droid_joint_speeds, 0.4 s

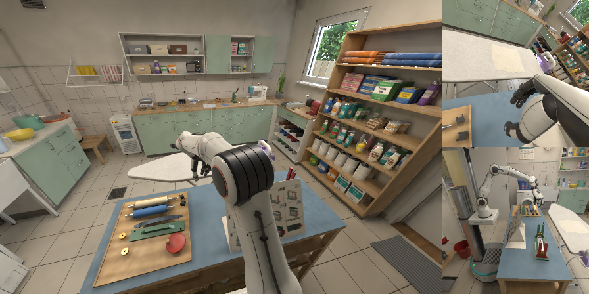R joints -16 25 89 -46 64 56, 693 118 213, -12 12 -99, 73 -67 -17, 47, tips 21 32 176, 33 101 178, 9 101 178, -14 57 94, -30 56 84. Torso joints 587. Base. Camera 30 138 816, 83 -18 -53, -21 -98 0

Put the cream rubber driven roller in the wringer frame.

[-0.32, 0.33, -0.41, 0.20, 0.09, -0.45, 0.65, 0.000, 0.000, 0.000, 0.000, 0.000, 0.000, 0.000, 0.000, 0.000, 0.000, 0.000, 0.000, 0.000, 0.000, 0.000, 0.000, 0.000, 0.000, 0.000]
